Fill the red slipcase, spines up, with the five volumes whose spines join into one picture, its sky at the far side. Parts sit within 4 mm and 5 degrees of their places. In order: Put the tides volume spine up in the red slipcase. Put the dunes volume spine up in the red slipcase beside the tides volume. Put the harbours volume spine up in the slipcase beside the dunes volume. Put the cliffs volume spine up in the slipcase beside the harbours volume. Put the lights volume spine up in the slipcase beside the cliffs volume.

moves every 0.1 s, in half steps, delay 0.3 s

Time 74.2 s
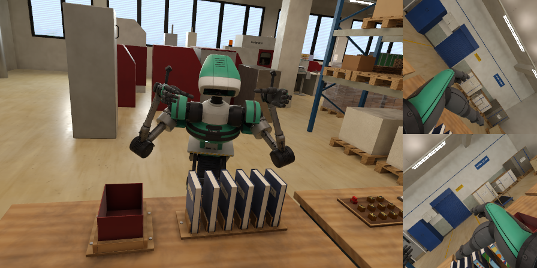C519 R487551512585510449451479415096t515488623i521606624m504606625r487607622l472604602e434634564 L570539498432489428427508568096t515512623i521394624m504394625r487393622l472396602e615627551

hold
R501496502 L501496502
R501488502e502490504 L501488502e482496499
R500476504e503478507 L500476504e470490499
R500464504498500501500e505468513 L500464506498500501500e468480507
R500458504e506462515 L500458506e471472510
R502450504e505454513 L501450502e471462508
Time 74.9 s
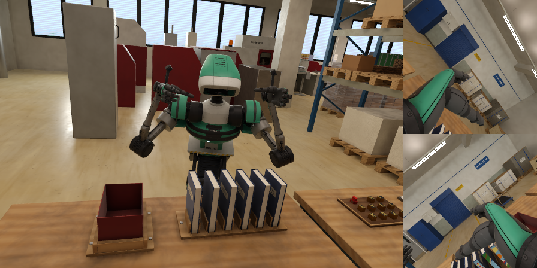C519 R487547512585510449452478415096t515488623i521606624m504606625r487607622l472604602e435632564 L570536499432488428427508568096t515512623i521394624m504394625r487393622l472396602e612625550

R501444502e506446508 L500444500e469454504
R500448500e504450509 L500448500e473454507
R498454501e505456513 L500454500e479460511
R500456500e505458513 L500456500e481460512
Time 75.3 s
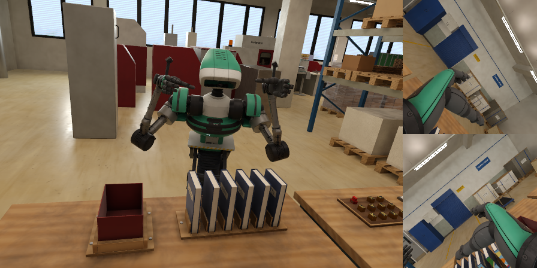C519 R487536513585510449452478415096t515488623i521606624m504606625r487607622l472604602e436622566 L571525500432488428427508568096t515512623i521394624m504394625r487393622l472396602e606617551

R500454500e505456513 L500454500e483458511
R500454500e505456513 L500456500e483458511
R500456500e505456511 L500456500e485458511
R502458499e505458511 L500458500e485460511
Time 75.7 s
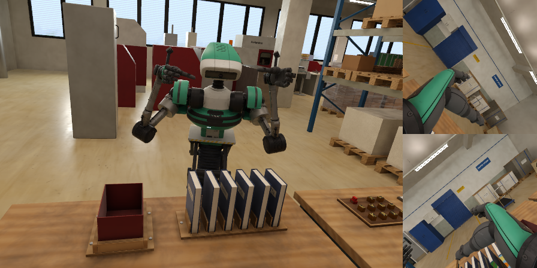C519 R487528513585510449452478415096t515488623i521606624m504606625r487607622l472604602e437612568 L571516500432488428427508568096t515512623i521394624m504394625r487393622l472396602e602608554

R502458499e505458511 L501458497e485460511
R499458498e505460511 L501458497e486460512
R499458498e505458511 L500456500e485458511
R499456498e504458509 L500458500e484458509
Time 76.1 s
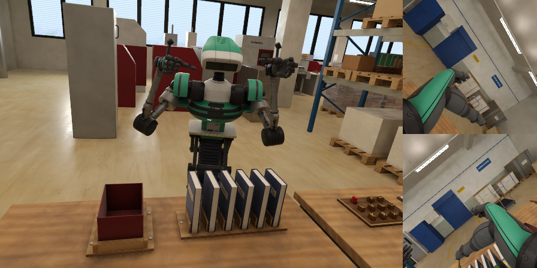C519 R487519513585510449452478415096t515488623i521606624m504606625r487607622l472604602e438603570 L571507499432488428427508568096t515512623i521394624m504394625r487393622l472396602e599600556

R500456500e503456507 L500456500e485458506
R500460500e504460509 L499460498e486462508
R500458500e503458507 L501458497e485458506
R499458498e505458507 L501460497e485460506
